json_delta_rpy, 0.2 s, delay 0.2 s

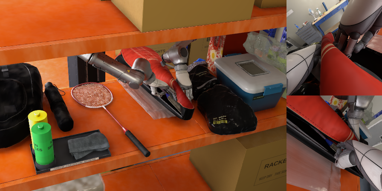R 660 -142 60, 13 -6 -99, 29 96 -2, 40, tips 28 84 93, 27 138 121, 5 142 128, -15 136 122. L 701 -31 45, -2 -7 -100, -93 37 -1, 83, tips 10 0 133, 21 -100 136, 6 -99 135, -11 -93 132. Base. Camera 1612 -1269 1064, -57 61 -55, 70 71 5

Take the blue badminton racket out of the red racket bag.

{"right": {"position": {"x": -0.3, "y": 0.6, "z": -4.9}, "rotation": {"roll": -1.1, "pitch": 0.5, "yaw": -0.2}, "grip": 0.44, "middle": {"middle_x": 1.1, "middle_y": 6.0, "middle_z": -4.9}}, "left": {"grip": 0.78}}
